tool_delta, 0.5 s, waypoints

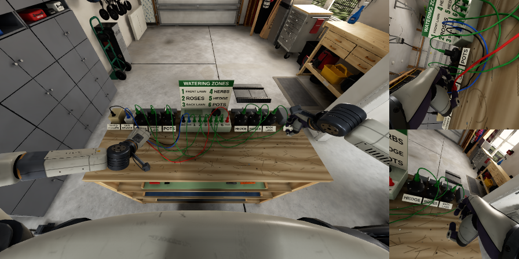R 410 464 348, -10 99 4, 38 0 93, 10, tips 18 29 106, 18 65 108, 6 44 74, -9 40 66, -21 39 60. L -266 567 361, -35 83 44, -53 21 -82, 2, tips 18 -35 106, 20 -59 109, 7 -45 62, -10 -43 55, -22 -42 50. Base. Head 0 53. Camera 1517, 0 80 60, 100 0 0

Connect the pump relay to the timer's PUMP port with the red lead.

R500500500500500500501t500500501i500500500m500500500r500500500l500500499 L493478448493546448499t502485491i501516490m500500500r500500500l501501499 B500500500
